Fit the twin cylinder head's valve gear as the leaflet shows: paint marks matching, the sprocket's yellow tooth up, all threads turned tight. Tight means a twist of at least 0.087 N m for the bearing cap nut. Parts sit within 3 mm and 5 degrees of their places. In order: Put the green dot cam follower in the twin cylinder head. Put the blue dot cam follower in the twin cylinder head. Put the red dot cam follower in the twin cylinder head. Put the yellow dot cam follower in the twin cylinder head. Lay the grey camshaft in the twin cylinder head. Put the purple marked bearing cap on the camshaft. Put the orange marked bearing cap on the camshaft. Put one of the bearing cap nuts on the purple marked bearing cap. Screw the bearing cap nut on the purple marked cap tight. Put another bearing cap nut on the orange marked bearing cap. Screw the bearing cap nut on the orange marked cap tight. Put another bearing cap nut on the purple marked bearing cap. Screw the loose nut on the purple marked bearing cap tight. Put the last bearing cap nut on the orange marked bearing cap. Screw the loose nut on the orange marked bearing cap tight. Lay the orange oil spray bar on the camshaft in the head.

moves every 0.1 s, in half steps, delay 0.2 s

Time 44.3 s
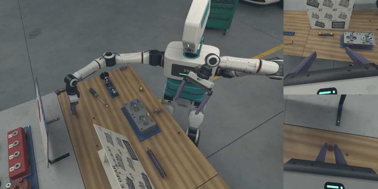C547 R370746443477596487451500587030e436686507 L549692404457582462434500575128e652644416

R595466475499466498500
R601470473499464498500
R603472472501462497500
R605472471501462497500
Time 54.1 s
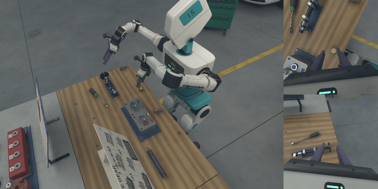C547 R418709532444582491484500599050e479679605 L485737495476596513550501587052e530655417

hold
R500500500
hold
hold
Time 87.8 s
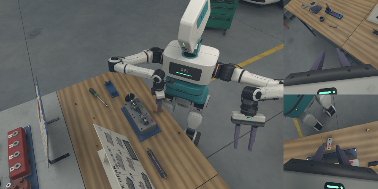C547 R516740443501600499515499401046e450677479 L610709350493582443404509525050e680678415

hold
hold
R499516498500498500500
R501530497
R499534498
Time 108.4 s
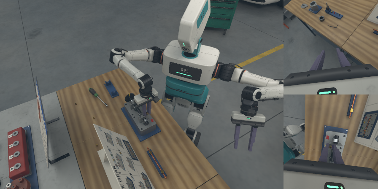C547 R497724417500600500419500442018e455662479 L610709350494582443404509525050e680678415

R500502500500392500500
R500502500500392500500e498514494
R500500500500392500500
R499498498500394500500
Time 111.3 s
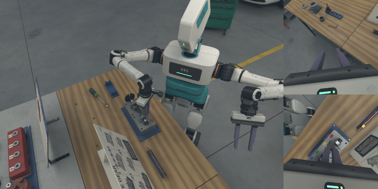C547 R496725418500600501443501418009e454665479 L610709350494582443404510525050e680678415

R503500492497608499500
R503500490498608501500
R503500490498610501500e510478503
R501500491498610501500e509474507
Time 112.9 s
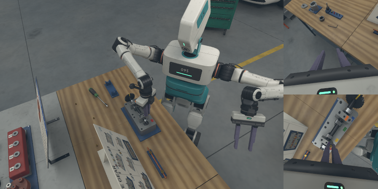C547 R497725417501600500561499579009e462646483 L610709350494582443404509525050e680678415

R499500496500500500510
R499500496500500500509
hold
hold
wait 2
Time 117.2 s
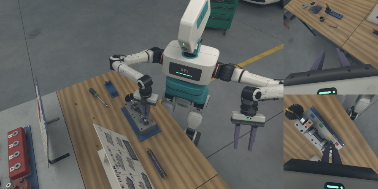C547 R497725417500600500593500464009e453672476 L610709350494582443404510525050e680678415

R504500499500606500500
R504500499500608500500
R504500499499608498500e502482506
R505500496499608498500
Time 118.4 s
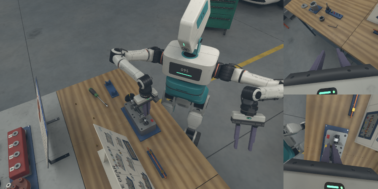C547 R497725418500600501410500457009e455662480 L610709350494582443404510525050e680678415

R501500491497608499500e508476505
R501500491498608501500
R501500491498610501500
R499500492498610501500
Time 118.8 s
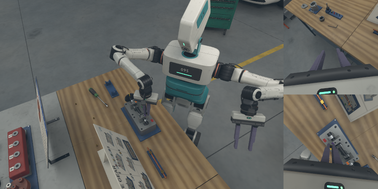C547 R497725418500600501408500538009e456658480 L610709350494582443404510525050e680678415

R499500492498610501500
R499500492499610503500e515472505
R497500493499608503500e517470504
R497500493499608503500e517474504
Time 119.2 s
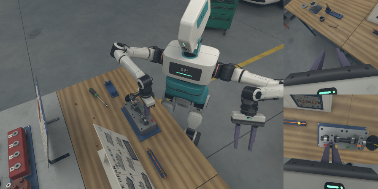C547 R497725418501600501467500594009e458654481 L610709350494582443404510525050e680678415

R498500494501610502500e517474504
R498500494500602500500
R499500496500562500500
R499500496500522500500
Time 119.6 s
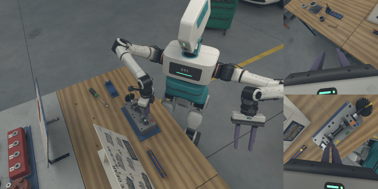C547 R497725417501600500547499588009e461648483 L610709350494582443404510525050e680678415

hold
hold
R499500496498500501510
R499500496500500500509
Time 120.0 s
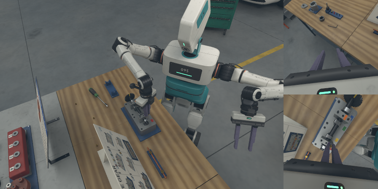C547 R497725417501600500562499578009e463646483 L610709350494582443404510525050e680678415

R499500496500500500500
hold
hold
hold
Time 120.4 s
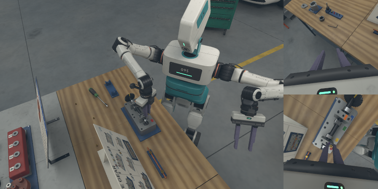C547 R497725417500600500562500578019e463646483 L610709350494582443404510525050e680678415

R498500501500492500500
R498500501500454500500
R500500500500412500500
R502500499500396500500
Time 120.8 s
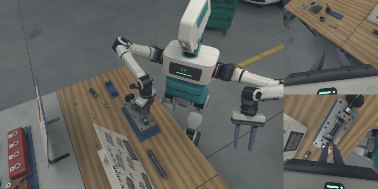C547 R497725417500600500556500583018e462647483 L610709350494582443404509525050e680678415

R500500500500392500500
R500500500500392500500e489520498
R500500500499392498500
R500500500500392500500
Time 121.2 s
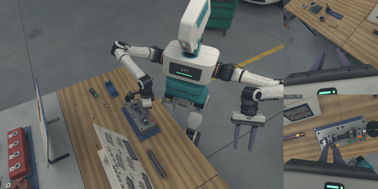C547 R497725417500600500480500598018e459652481 L610709350494582443404509525050e680678415

R500502500498392501500
R500502500497392499500e491516499
R500500500500392500500
R500500500500392500500
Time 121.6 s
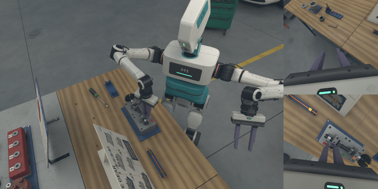C547 R497725417500600500414500551018e457657480 L610709350494582443404509525050e680678415

R500500500500392500500
R501500502500392500500
R500500500500392500500e495514498
R500500500500392500500
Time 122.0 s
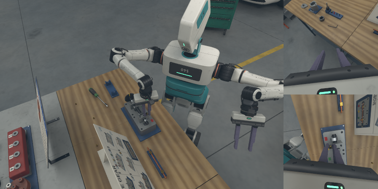C547 R497725417500600500405500470018e455661479 L610709350494582443404510525050e680678415

R500500500499392498500
R500502500500392500500
R500500500500392500500e499510496
R500500500500392500500
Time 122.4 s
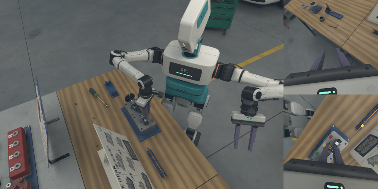C547 R497725417500600500459500409018e454665479 L610709350494582443404509525050e680678415

R500500500500392500500
R500500500500392500500
R500500500500392500500
R500500500500392500500e499510496
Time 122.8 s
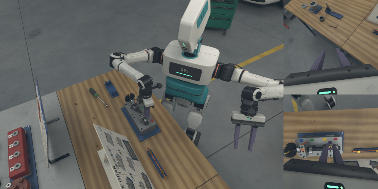C547 R497725417500600500540500408018e454668478 L610709350494582443404510525050e680678415

R500500500500400500500
R500500500500440500500
R500502500500480500500
hold
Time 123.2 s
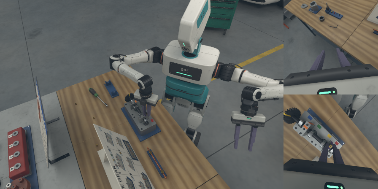C547 R497725417500600500592500461018e453671477 L610709350494582443404510525050e680678415

R500500500500500500482
hold
hold
hold
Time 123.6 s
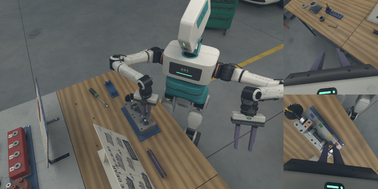C547 R497725417500600500594500465018e453672476 L610709350494582443404510525050e680678415

hold
hold
R502500499500508500500
R502500499500548500500
R502500499500588500500
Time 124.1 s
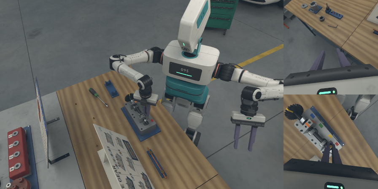C547 R497725417500600500594500465009e453672476 L610709350494582443404510525050e680678415

R504500499500604500500e502482506
R504500499500608500500
R504500499500610500500
R505500496499610498500
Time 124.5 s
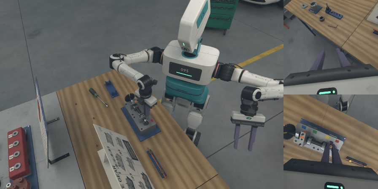C547 R496725417500600500561500421009e453669477 L610709350494582443404510525050e680678415

R505500496497608499500
R505500496498610501500e505478507
R504500494500610500500
R504500494499608498500
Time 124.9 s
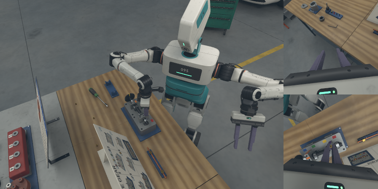C547 R496725418500600500482500402009e454667478 L610709350494582443404510525050e680678415

R503500492497610499500
R503500492497610499500
R503500492498610501500e507478506
R503500490498610501500
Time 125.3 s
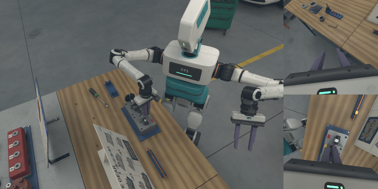C547 R497725418500600501415500448009e455663479 L610709350494582443404510525050e680678415

R501500491498610501500
R501500491498610501500
R501500491498610501500e509476507
R499500492498610501500e511474507
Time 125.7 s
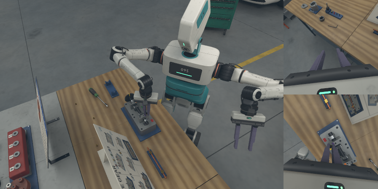C547 R497725418500600501404500528009e456659480 L610709350494582443404510525050e680678415

R499502492498610501500e511476507
R499502492499610503500
R497502493499610503500
R498502494500608500500
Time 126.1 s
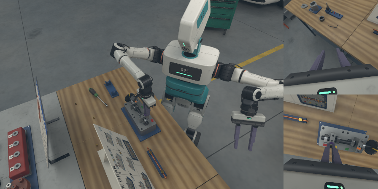C547 R497725418501600501457500590009e458654482 L610709350494582443404510525050e680678415

R498502494500608500500
R498502494501602502500
R499502496501564502500
R499502496500522500500
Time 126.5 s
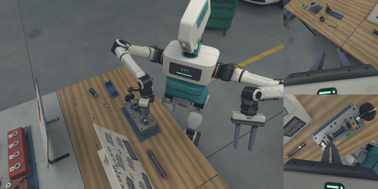C547 R497725417501600500538500593009e461649482 L610709350494582443404510525050e680678415

hold
hold
R499502496498502501510
R499502496498502501509
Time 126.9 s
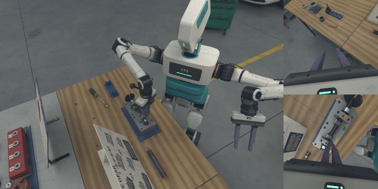C547 R497725417500600501562499579009e462647483 L610709350494582443404510525050e680678415

hold
hold
hold
hold
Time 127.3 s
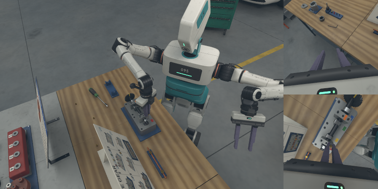C547 R497725417500600500563500578019e462647483 L610709350494582443404509525050e680678415

R500502500500474500500
R500502500500430500500e492512497
R500502500500402500500
R500502500500392500500
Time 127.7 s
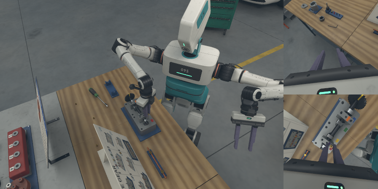C547 R497725417500600500550500587018e462648483 L610709350494582443404509525050e680678415

R498502501500392500500
R498502501500392500500
R500502500500392500500e490520495
R499502498499392498500
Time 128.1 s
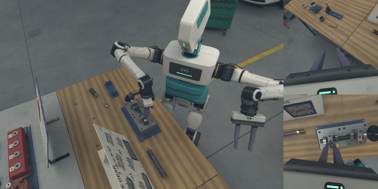C547 R497725417500600500470500595018e459653481 L610709350494582443404509525050e680678415

R499502498499392498500
R500502500500392500500
R500502500500392500500e496514495
R499502498500392500500
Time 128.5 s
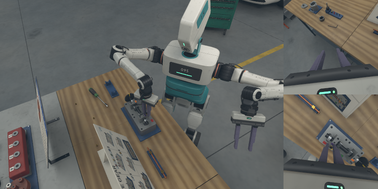C547 R497725417500600500409500542018e456658480 L610709350494582443404510525050e680678415

R499502498499392498500
R500502500499392498500
R500502500500392500500
R502502499500392500500e497512497
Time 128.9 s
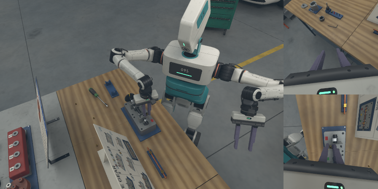C547 R497725417500600500408500460018e455662479 L610709350494582443404509525050e680678415

R502502499499392498500
R502502499499390498500
R500502500500392500500
R500502500500392500500
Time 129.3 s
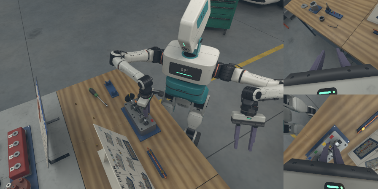C547 R497725417500600500468500405018e454665478 L610709350494582443404509525050e680678415

R500502500500392500500e499510496
R497502499500392500500
R497502499500392500500
R499502498500392500500
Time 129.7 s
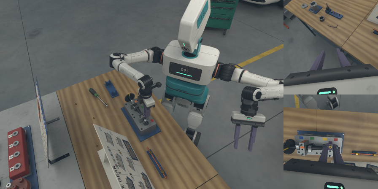C547 R497725417500600500549500413018e453669477 L610709350494582443404509525050e680678415

R499502498500416500500
R499502498500462500482
R500502500500492500500
hold
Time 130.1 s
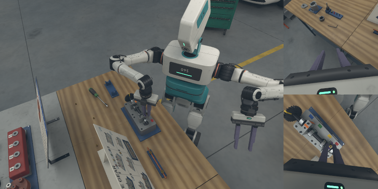C547 R497725417500600500593500463018e453672476 L610709350494582443404509525050e680678415

hold
hold
hold
R502502499500508500500
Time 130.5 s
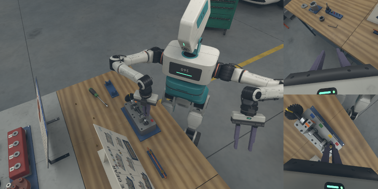C547 R497725417500600500594500465009e453672476 L610709350494582443404510525050e680678415

R502502499500544500500e501488504
R502502499500584500500
R504502499500602500500
R504502499500606500500
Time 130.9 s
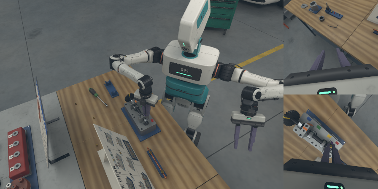C547 R496725417500600500583500444009e453671477 L610709350494582443404510525050e680678415

R504502499499606498500
R505502496499606498500e502482506
R505502496500606500500
R505502496500606500500
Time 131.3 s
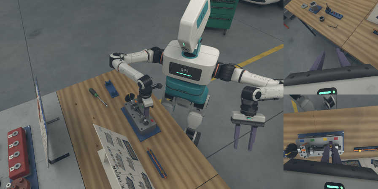C547 R496725418500600500518500402009e453669478 L610709350494582443404510525050e680678415

R504502494499606498500
R504502494499606498500
R504502494497606499500e506482504
R503502492498606501500
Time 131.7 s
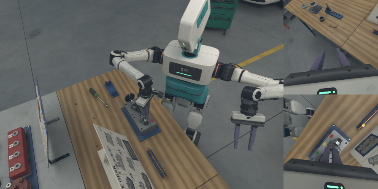C547 R496725418500600501442500419009e454665478 L610709350494582443404510525050e680678415

R503502492500606500500
R503502492497606499500
R501504491497606499500e507478506
R501504491498606501500
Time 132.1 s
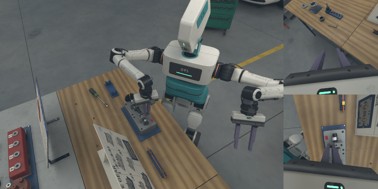C547 R497725418500600501401500486009e455662479 L610709350494582443404510525050e680678415

R501504491498606501500
R501504491498606501500
R499504492498606501500
R499504492498606501500
